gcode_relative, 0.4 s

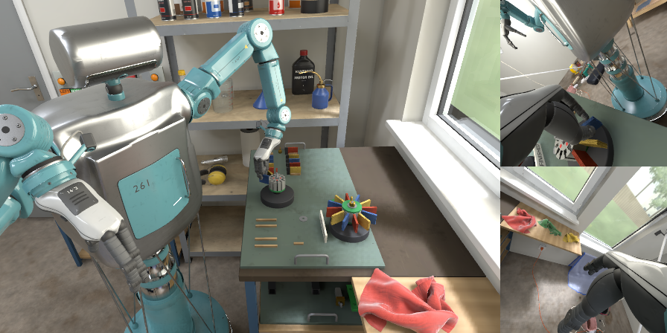R 390 -266 1178, 0 0 -100, 100 0 0, 96, tips 15 -12 123, 21 106 124, 4 106 125. L 202 400 900, 2 -4 -100, -10 99 -4, 6, tips 15 -32 124, 15 -62 126, 6 -45 67. Base. Camera 770 -412 1541, -52 68 -52, 81 58 -6

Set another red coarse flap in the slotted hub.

T2 G91 G1 X0.0 Y0.0 Z7.0 A0.0 B0.0 C0.0 S6.4
T2 M100 (middle) 0.1 1.0 2.6
